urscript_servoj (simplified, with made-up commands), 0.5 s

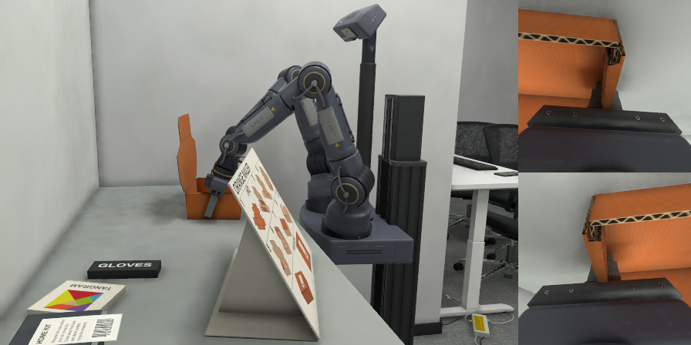R joints -37 29 -19 111 -31 34 47, 474 -104 21, 33 -2 -94, 8 100 0, 10. L joints -31 27 -21 109 -23 32 23, 495 140 24, 34 -3 -94, 8 100 0, 10. Torso joints 371. Base. Camera 453 1565 422, -8 -98 -19, -100 8 1
right: servoj([-0.6454, 0.5002, -0.3379, 1.9306, -0.5481, 0.5987, 0.8234])
right: rq_move(233)
left: servoj([-0.5392, 0.4749, -0.3701, 1.8938, -0.4023, 0.5555, 0.4030])
left: rq_move(233)
set_torso([0.371])
set_base([0.000, 0.000, 0.0000])

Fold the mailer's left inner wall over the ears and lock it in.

right: servoj([-0.6662, 0.5140, -0.3666, 1.9582, -0.5850, 0.5503, 0.8654])
left: servoj([-0.5209, 0.5133, -0.3732, 1.9187, -0.4075, 0.4850, 0.4079])
left: rq_move(234)
set_torso([0.369])
set_base([0.000, 0.000, 0.0003])
